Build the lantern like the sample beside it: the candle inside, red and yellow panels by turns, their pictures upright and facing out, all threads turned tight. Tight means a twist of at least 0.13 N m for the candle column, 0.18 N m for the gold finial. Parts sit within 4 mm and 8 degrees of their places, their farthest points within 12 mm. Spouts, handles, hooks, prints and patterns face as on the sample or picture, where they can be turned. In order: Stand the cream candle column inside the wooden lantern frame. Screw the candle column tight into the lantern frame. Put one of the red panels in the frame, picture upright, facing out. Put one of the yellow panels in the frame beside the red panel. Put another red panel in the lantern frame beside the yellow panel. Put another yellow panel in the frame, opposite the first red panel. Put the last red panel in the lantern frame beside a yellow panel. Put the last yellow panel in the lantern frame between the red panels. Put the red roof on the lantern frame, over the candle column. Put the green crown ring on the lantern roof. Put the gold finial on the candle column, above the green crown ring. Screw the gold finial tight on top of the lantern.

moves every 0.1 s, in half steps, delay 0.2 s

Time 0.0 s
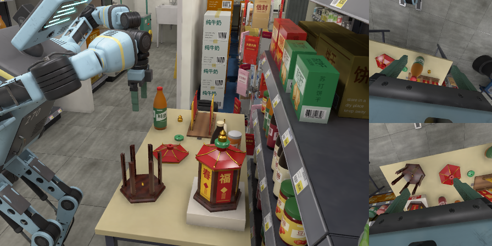C527 R457606499500600500511500599110e415562436 L436604603500600500511500599110e378553653

hold
R500494500e503504499 L500494500
R500478500e507508500 L500480500e493472496
R498462499e508502502 L500462500e488450493
R498448499499500497500e506490506 L498448499499500497500e486440492
R500444500e502478508 L497444501e486438492
R499448502e499472509 L499450502e491440492
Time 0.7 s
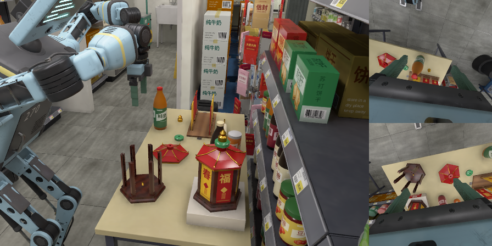C527 R457600499500600500511500599110e416562436 L436598603501600500511500599110e376548652

R500454500e498472508 L500456500e495442492
R501458498e496470507 L500456500e495442492
R500464500e495472509 L500460500e496442491
R500478500501500503500e496478507 L503474499e500446493
R502496501e499492506 L503494499501500503500
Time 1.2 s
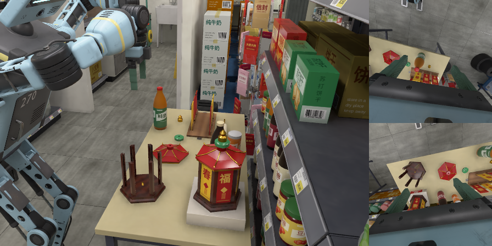C527 R457586499501600500511500599110e415555438 L436584603501600500511500599110e374532650

R503506499e502504504
hold
R500494500
hold
hold
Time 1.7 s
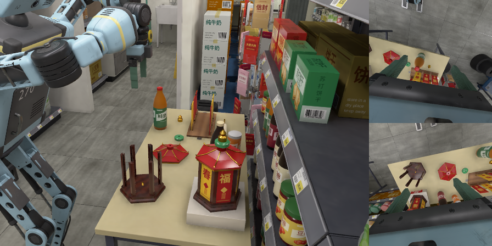C527 R458585499500600500511500599110e415554439 L436583603500600500511500599110e374524649

hold
L500500504
L498498508498498499500
L497496512498496499500
L498494515498496499500
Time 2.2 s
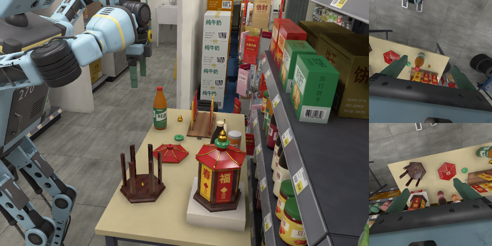C527 R457585499500600500511500599110e415553439 L436583603500600500511500599110e374525649

L496494519498494499500e483504509
L494494522497492498500e478506510
L493494524497492498500e476510513
L493496526497492498500e476514516
L492496528495492497500e475518518
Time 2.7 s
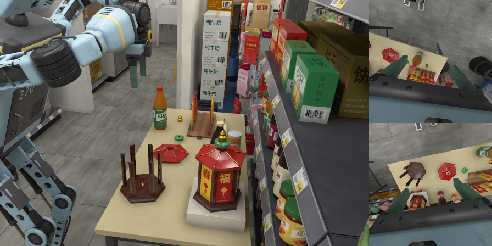C527 R457585499500600500511500599110e415553439 L435581608502600497506502600110e370527651

L490496529494492499500e474522519
L489498530494492499500e474524519
L490500529492490498500e473526518
L488502528491490499500e474530519
L487506525490492501500e476536521
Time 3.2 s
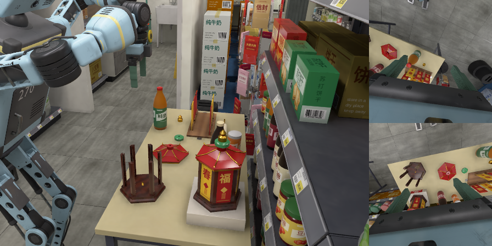C527 R457585499500600500511500599110e415553439 L432581616504600492498508600110e363532656

L488506523488494500500e479538520
L490510520488494500500
L491510515488496500500
L491514511488498500500e490548517
L494514506488498500500e495552516
